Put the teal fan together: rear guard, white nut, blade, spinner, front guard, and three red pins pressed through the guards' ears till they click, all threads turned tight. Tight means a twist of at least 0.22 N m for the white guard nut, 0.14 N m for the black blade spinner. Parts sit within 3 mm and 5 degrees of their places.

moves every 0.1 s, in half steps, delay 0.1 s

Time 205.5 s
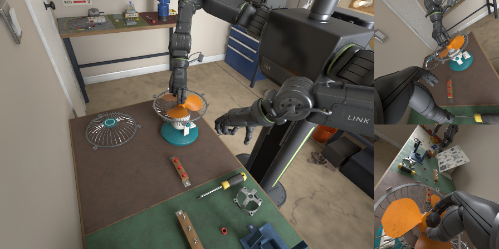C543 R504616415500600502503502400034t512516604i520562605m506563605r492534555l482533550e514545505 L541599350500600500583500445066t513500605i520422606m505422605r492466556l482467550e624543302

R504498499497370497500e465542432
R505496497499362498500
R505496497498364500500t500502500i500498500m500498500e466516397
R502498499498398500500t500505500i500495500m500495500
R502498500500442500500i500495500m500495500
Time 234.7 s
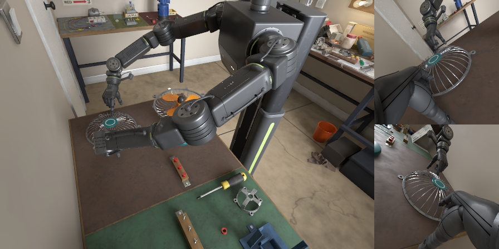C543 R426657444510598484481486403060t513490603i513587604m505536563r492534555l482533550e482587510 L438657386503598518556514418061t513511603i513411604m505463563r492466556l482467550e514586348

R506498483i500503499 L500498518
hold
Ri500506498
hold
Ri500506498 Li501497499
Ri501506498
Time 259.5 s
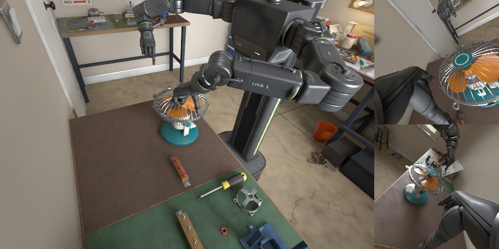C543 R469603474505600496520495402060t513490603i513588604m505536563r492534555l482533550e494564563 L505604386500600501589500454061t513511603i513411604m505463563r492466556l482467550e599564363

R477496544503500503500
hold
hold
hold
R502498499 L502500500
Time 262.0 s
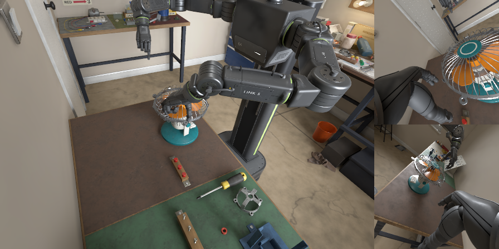C543 R463602483500600500520500402060t513490603i513588604m505536563r492534555l482533550e496563567 L502611380500600500589500453063t513497605i520422606m505421605r492466556l482467550e596567364

L500618449t500488500i500510500m500512500e484552513
L501620463498500501500t500487500i500510500m500512500e484550515
L502612476t500489500i500510500m500512500e484548517
L503594488t500498500i500506500m500502500e484540515
L503572495t501487497i500508499m500507498r500500499l500500499e486532513
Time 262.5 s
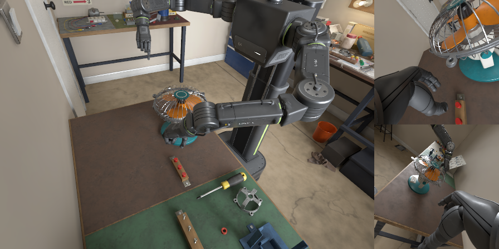C543 R463602483500600500520500402060t513490603i513588604m505536563r492534555l482533550e496563567 L501636371500600500588500453030t513481605i520437606m505439605r492466556l482467550e593578367

L502544499t500499500i500503500m500503500r499500500l500499500e489522510
L502520500t500492498i500506499m500505499r500500499l500499500
Lt502475490i499515495m500513495r500500498l500500499
Lt500496499i500503499m500502499r500501500l500501500
Lt499509502i501496501m500497502r500500501
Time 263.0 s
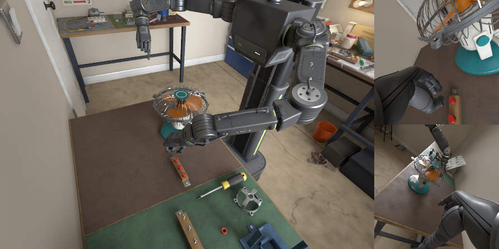C543 R463602483500600500520500402060t513490603i513588604m505536563r492534555l482533550e496563567 L501644370500600500588500453001t514463600i519451603m505449602r492466554l482467549e592582369

hold
Rt504502501i501503499
Rt528520501i502510495m500500512r500499504l500500501 Lt500503501
Rt548546491i506523487m498524538r499508529l499500514
Rt545568474i508527481m498569537r495543545l493518534
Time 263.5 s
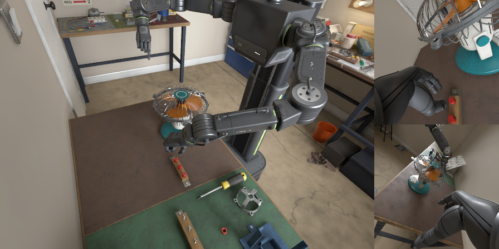C543 R463602483500600500520500402053t530499605i514594602m505535570r492533558l482533551e496563567 L501644371500600500588500453022t512478604i520443605m505443605r492466556l482468550e592582369

Rt514575461i507521483m499586512r494580526l486555530
Rt489556468i504510491m501565488r495575501l484567508
Ri502505495l489548491
Rt489509497i501497502m500506495r500512492l497517490
Rt497497505i499463516m500479512r501495504l500502498
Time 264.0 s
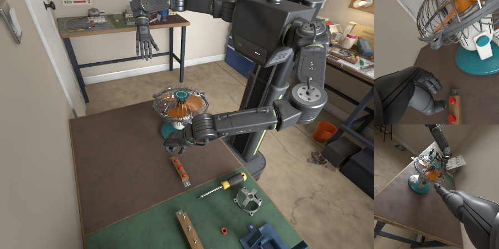C543 R463602483500600500520500402024t553584564i522618585m504623591r485615588l466597577e496563567 L501644371500600500588500453022t513478604i520443605m505443605r492466556l482468550e592582368

Rt496487513i496427502m500433510r503455514l502485508
Rt489479517i495426467m501414476r505422491l509449506
Rt480476515i497457453m501437453r505428458l514435478
Ri499489466r503461452l511453461
Rt489491504r501492471l507484465
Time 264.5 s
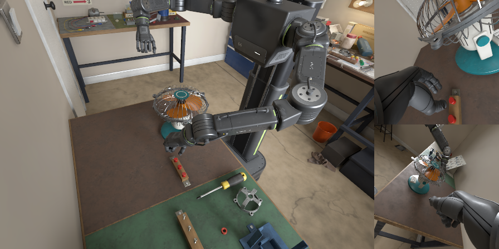C543 R463602483500600500520500402000t536562583i517535560m505534567r491532570l477536572e496563567 L501644371500600500588500453022t513478604i520443605m505443605r492466556l482468550e592582368

Ri500500497m500500494l503499487
Rt499498500m500500495r500501495l501501495
Rr500501496 L504510501
L504532501
L504550501500500498500
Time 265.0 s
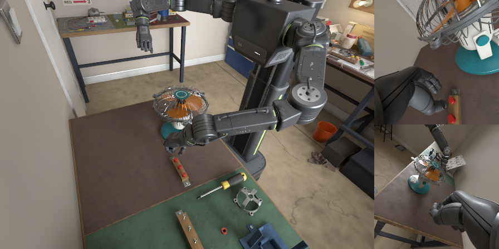C543 R463602483500600500520500402000t530555585i517535554m505533554r492531550l482531546e496563567 L501644371500600500588500453022t513478604i520443605m505443605r492466556l482468550e592582369

Rt499500500 L504558501
Rt499500500 L504552501
L502540500
L502524500t500495500i500504500m500505500
L502512500
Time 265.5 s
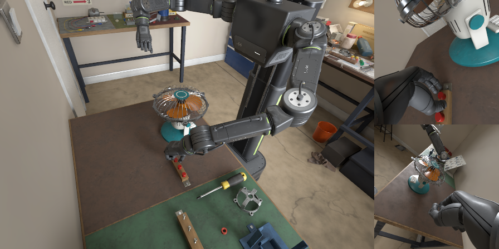C543 R463602483500600500520500402000t529555585i517535554m505533554r492531550l482532546e496563567 L502655371501600500588499453022t513478604i520443605m505443605r492466556l482468550e590588371

Lt500495500i500504500m500505500
Lt500496500i500504500m500505500
Lt500496500i500504500m500500499
Lt500495500i500505500m500499500
Lt500500499i499503500
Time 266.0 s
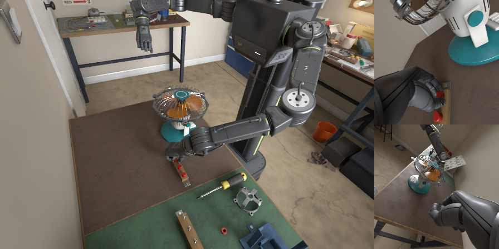C543 R463602483500600500520500402000t529555585i517535554m505533554r492531550l482532546e496563567 L502656371501600500588499453010t513472605i521449605m505449605r492466556l482468550e590589372

Lt500495498i499502499m500503499r500500499
Lt501491497i499503498m500506498r500500498l501499498
Lt501489497r500500497
L502492500t501493498m500503499
L502482500r500500498l500500498
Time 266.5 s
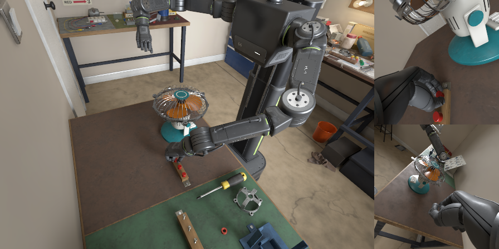C543 R463602483500600500520500402000t529555585i517535554m505533554r492531550l482532546e496563567 L502656371501600500588499453008t512471604i520450605m505450605r492466553l483467548e590589372

L502464500r500500498
L502446500m500504499r500500498l500500498
L502418500500498500500
L502388500500492500500t501493498r500500498l500499498e518444476
L502364500500480500500t501492498i499504499m499504498r500500498e526428471
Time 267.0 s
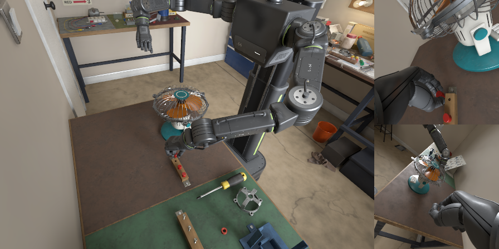C543 R463602483500600500520500402000t529555585i517535554m505533554r492531550l482532546e496563567 L501646371501600500589499454008t512471604i520450605m506450605r492466551l482467546e591585370

L504348501502462500500t501491497m499505498r500500498l500499498e530418470
L501344504502444500500r500499498e533416475
L498342510502430500500t501490497i499505499l500499499
L487360536500422500500
L470390573500416500500
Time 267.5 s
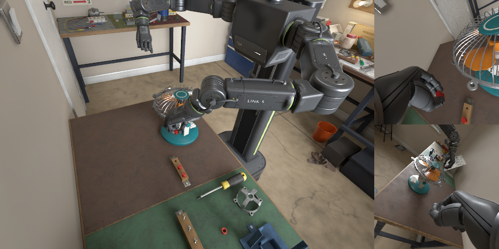C543 R463602483500600500520500402000t529555585i517535554m505533554r492531550l482532546e496563567 L501614371501600500599499487007t513470604i520450605m505450605r492465548l482465543e598568364

L452430610500414500500t501491497i499505498r499499499
L440464632501412502500e388468544
L436486643501416502500e366452568
L437494647501420502500e353430593
L439498648500432502500e356418617
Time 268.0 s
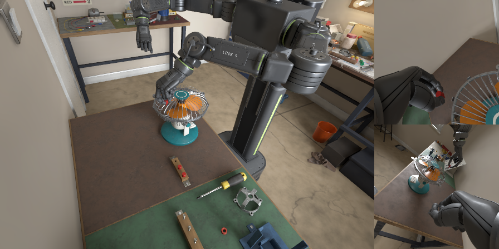C543 R463603483500600500520500402000t529555585i517535554m505533554r492531550l482532546e496563567 L490602396501600500588499547007t513470604i520450605m505451605r491464547l482465543e582557370

L439502646500444502500e367414638
L445518629500462502500e391432638
L458540603e419458620
L473554567500492500500e446488585
L487554536
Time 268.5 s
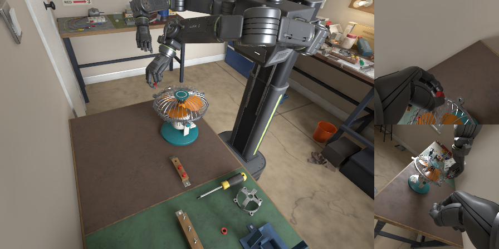C543 R463603483500600500520500402000t529555585i517535554m505533554r492531550l482532546e496563567 L478607423501600500568500573007t513470604i520450605m505451605r491464547l482465543e556542396

L497540514
L501522502t501493498i499503499
Lt500495498m500504498
hold
Lr500500501
